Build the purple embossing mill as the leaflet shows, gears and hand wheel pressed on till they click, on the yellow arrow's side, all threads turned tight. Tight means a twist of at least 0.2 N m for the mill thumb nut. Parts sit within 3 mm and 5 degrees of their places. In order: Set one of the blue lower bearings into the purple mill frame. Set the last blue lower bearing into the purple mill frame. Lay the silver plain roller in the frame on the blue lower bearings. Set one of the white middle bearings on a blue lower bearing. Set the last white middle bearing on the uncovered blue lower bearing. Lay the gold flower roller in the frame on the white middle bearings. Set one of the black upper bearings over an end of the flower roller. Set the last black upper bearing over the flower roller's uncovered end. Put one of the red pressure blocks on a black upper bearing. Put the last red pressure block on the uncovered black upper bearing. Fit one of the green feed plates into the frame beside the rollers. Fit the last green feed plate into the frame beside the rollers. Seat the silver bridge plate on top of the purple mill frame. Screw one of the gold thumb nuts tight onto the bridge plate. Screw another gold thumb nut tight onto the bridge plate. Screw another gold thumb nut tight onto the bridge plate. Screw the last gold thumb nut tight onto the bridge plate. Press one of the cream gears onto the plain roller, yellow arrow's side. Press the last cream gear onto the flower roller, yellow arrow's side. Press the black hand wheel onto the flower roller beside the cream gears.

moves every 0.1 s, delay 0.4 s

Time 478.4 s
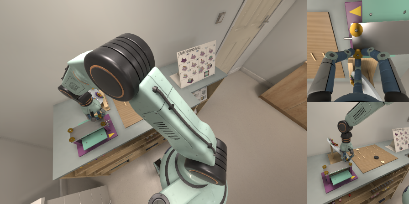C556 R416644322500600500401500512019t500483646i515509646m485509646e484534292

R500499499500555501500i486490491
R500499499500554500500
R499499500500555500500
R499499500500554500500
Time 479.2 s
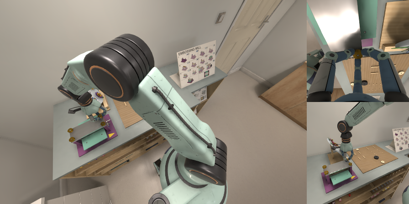C556 R416644322500600500511500599019t500483646i515510646m485509646e483534292

R499499500501555500500
R499499500500551501500
R500499500500531501500
R500499500500511500500
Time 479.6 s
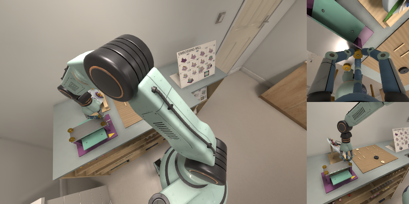C556 R416644322501600500586499551019t500483646i516509646m485509646e483535292

Ri485490491
Rm514487491
Rt500511495i488493494m511490493
Rt500504498i496497498m504497498
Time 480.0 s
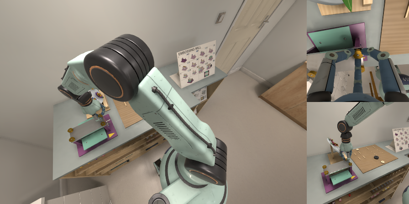C556 R416644322500600500599500485019t500483646i516509646m485509646e483534292

Rt500499500i501500500m499501500
Rt500497500i503501500m498502500
Rt500495500i504502500m496502500
Rt500493500i506503500m494503500
